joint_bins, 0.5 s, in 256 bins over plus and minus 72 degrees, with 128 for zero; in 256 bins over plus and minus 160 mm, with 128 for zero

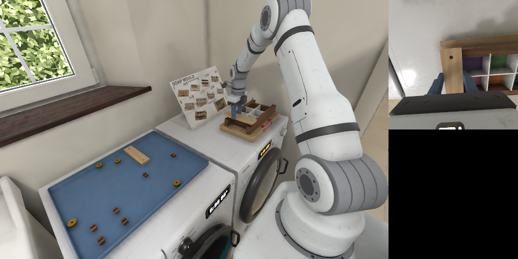R joints 39 42 90 0 49 -41, 521 -376 963, 0 0 -100, 2 -100 0, 45. Torso joints 559. Base. Camera 78 351 1424, 61 -57 -54, -71 -70 -7

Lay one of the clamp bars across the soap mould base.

128 130 128 128 126 128 82 128 128 128 128
